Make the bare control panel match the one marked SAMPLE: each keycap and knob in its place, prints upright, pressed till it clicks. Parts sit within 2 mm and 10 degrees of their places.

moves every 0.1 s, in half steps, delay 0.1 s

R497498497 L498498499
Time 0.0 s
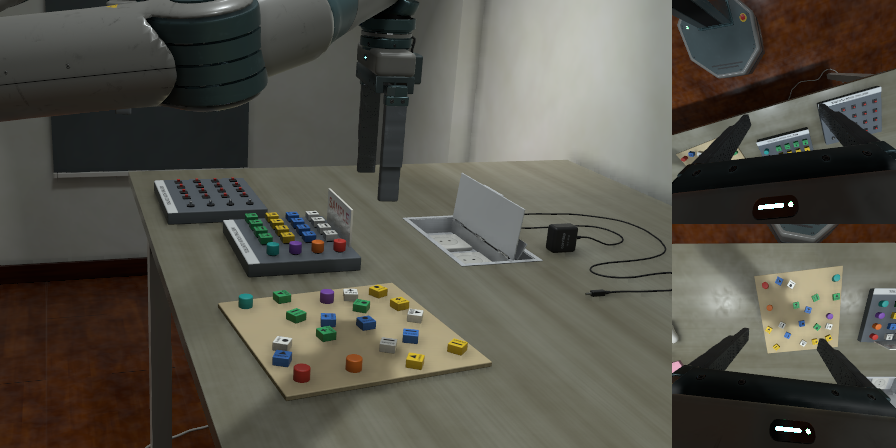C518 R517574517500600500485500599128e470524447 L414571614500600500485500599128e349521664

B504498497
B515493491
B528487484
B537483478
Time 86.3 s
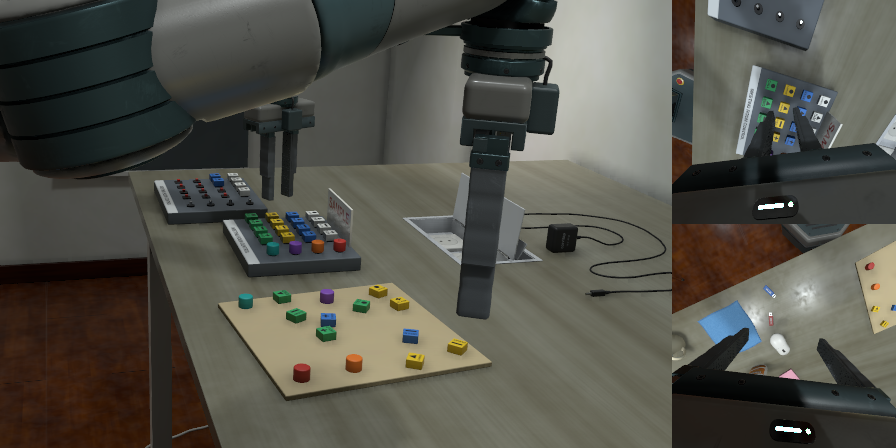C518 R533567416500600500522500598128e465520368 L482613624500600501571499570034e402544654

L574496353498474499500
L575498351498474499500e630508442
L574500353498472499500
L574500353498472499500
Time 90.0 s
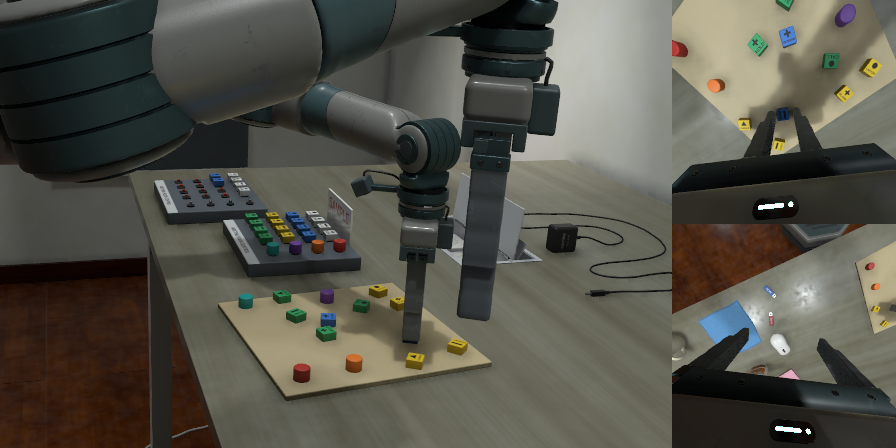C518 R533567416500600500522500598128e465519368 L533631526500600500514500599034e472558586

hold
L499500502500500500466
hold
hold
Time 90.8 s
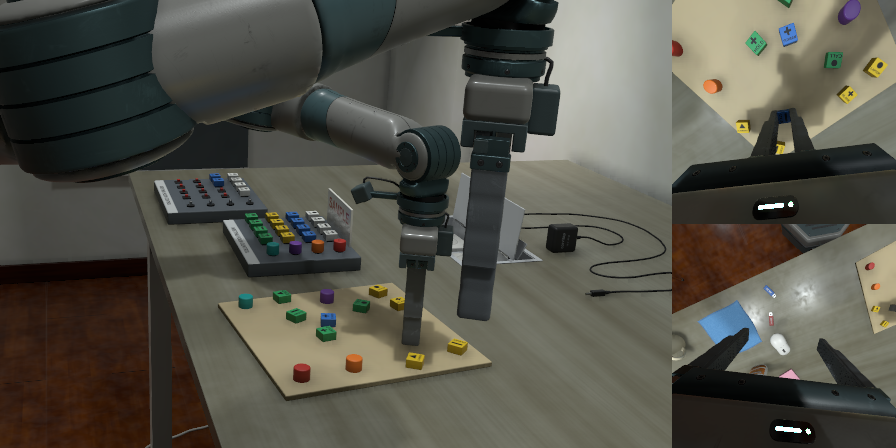C518 R533567416500600500522500598128e465519368 L533632526500600500514500599021e472558586

L486446522500504500500
L475434544500510500500
L459434576500518500500e472462579
L443440604499524502500
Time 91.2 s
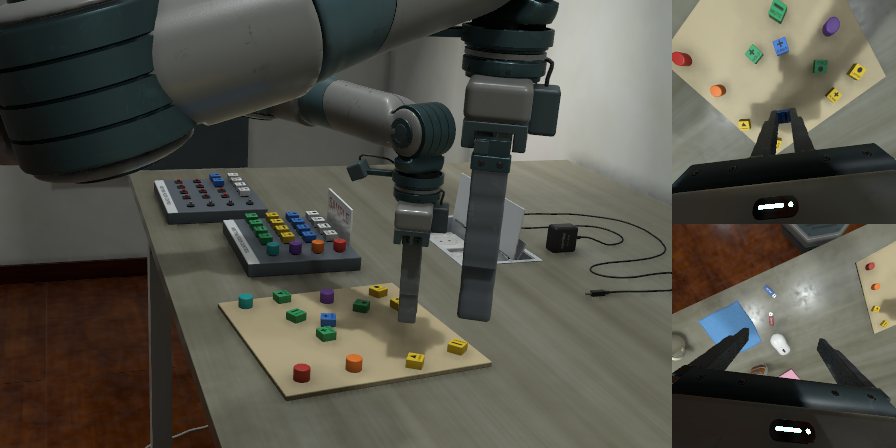C518 R533567416500600500522500598128e465519368 L530622532501600501518499598022e470553593

L430448628499528502500
L421456641500528503500
L419464647500528503500
L417470650500528503500e406484620
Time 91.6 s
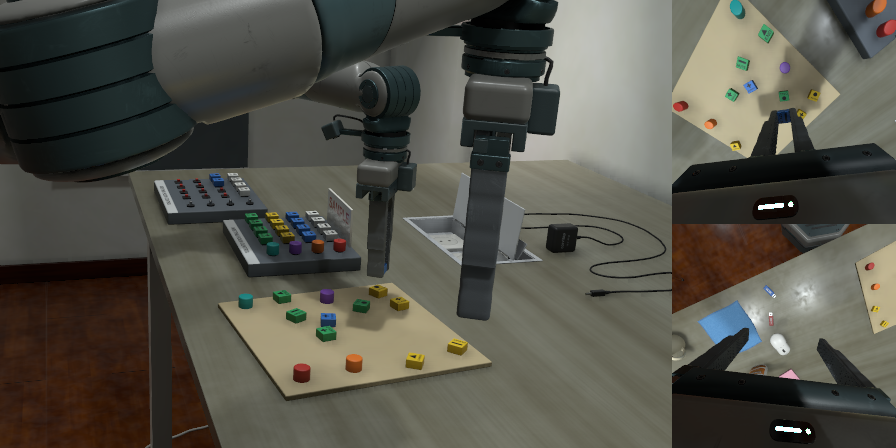C518 R533567416500600500522500598128e465520368 L518615554501600500534499594022e458549615

L415476651500528503500e397482615
L416480654502530501500e389482610
L414484653502530501500e382486602
L415488651500528503500
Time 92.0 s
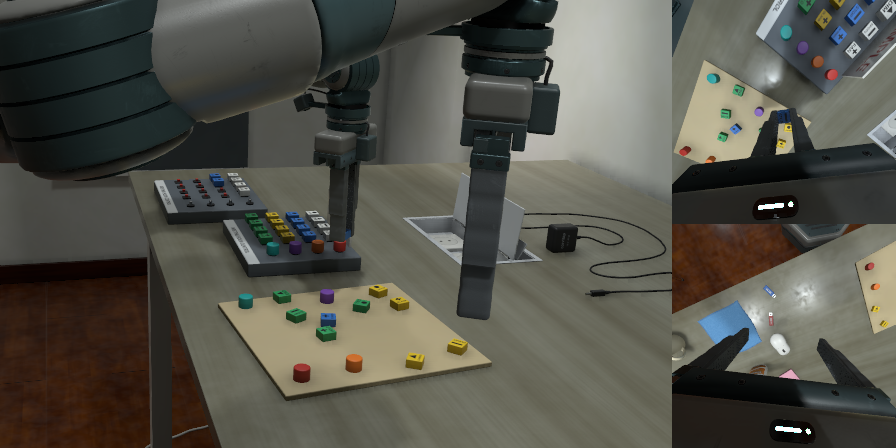C518 R533567416500600500522500598128e465519368 L505611580501600500549499587022e439545635

L415488651500528503500
L417490653500528503500
L415492651500528500500
L415494651500528500500
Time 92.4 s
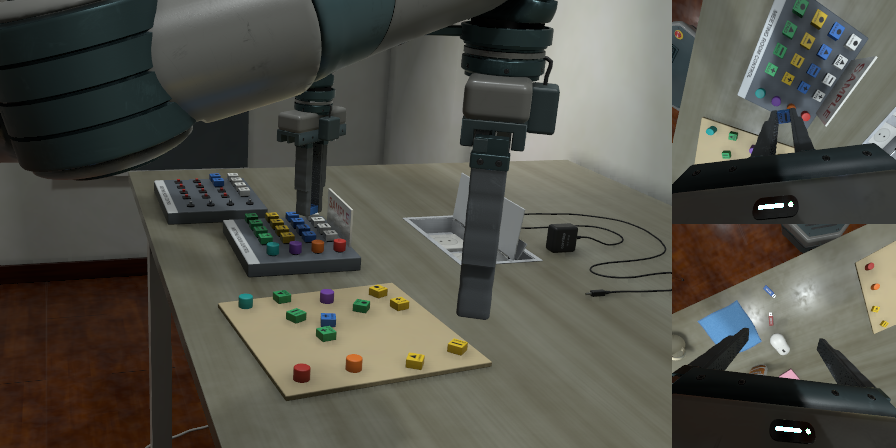C518 R533567416500600500522500598128e465520368 L491610605500600500563500578022e417544648

L415496651500528500500
L417498650502528501500
L417500650502528501500
L417500650503530500500
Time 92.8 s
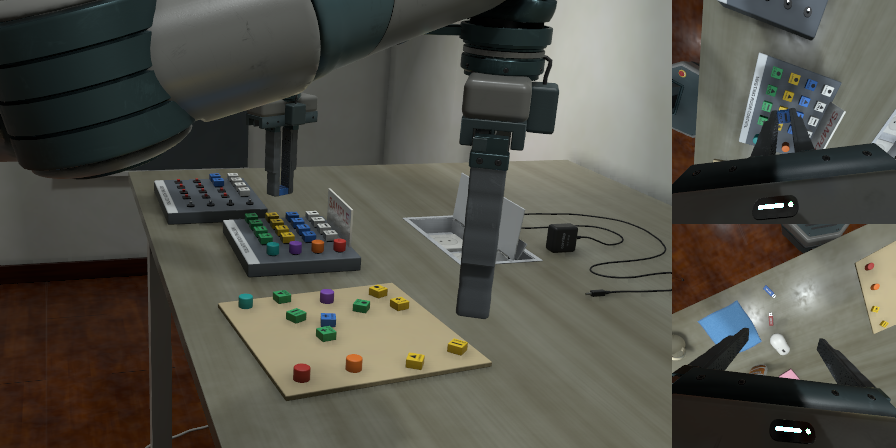C518 R533567416500600500522500598128e465520368 L477610631500600499575501566022e395543656

L415502651503530500500
L415504651503528500500
L417508650502528501500
L418510648501528498500
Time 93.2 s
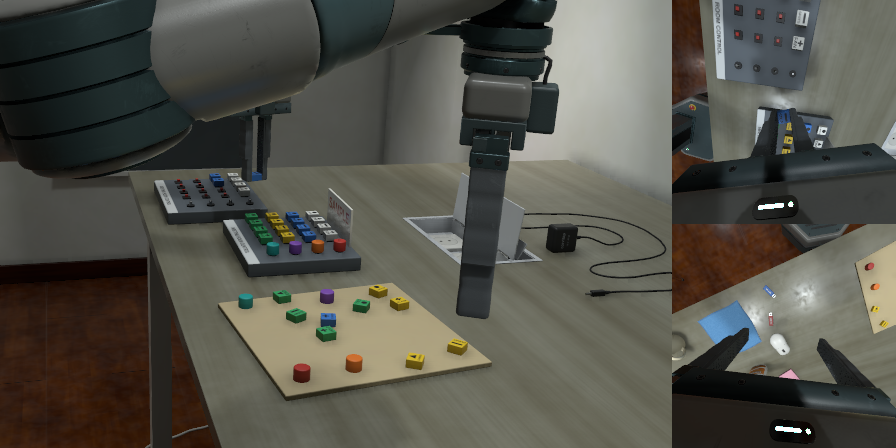C518 R533567416500600500522500598128e465520368 L463611656500600500585500553022e378542658

L421514643503528500500
L425516636503528500500
L433522617503526500500
L445526598503524500500
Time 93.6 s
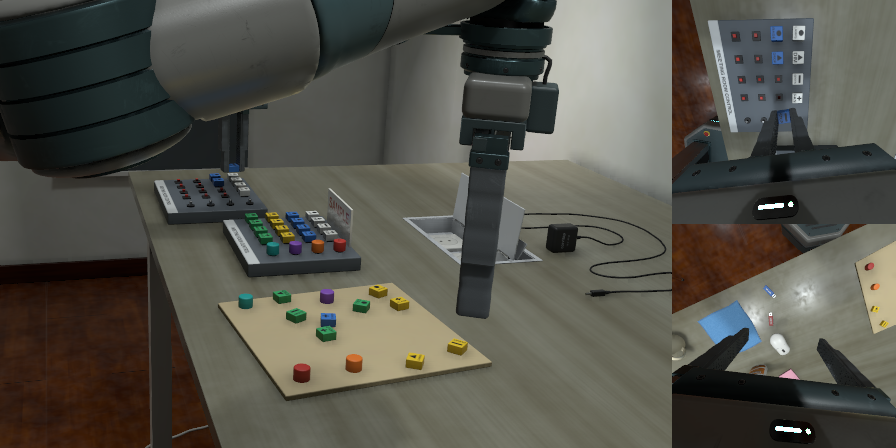C518 R533567416500600500522500598128e465520368 L451614680500600499592500538022e369540658

L462532564503518500500
L478532536502512501500
L490526513
L496516502
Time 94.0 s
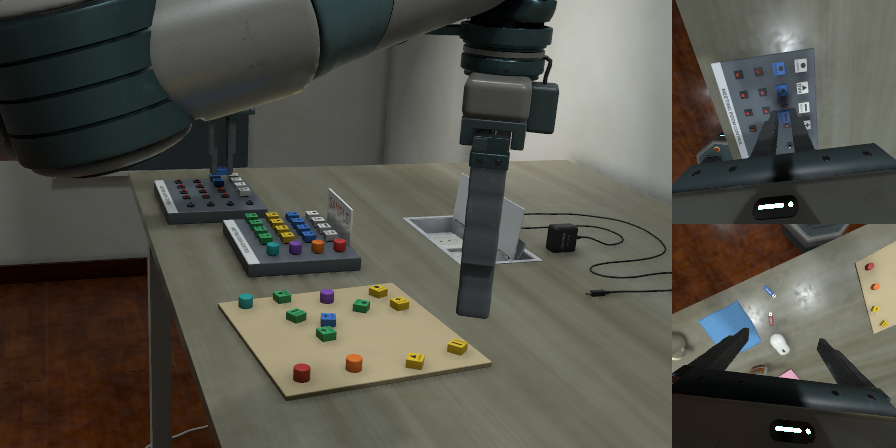C518 R533567416500600500522500598128e465520368 L446620688500600500595500530022e367540658

hold
L500500497501500498500
hold
hold
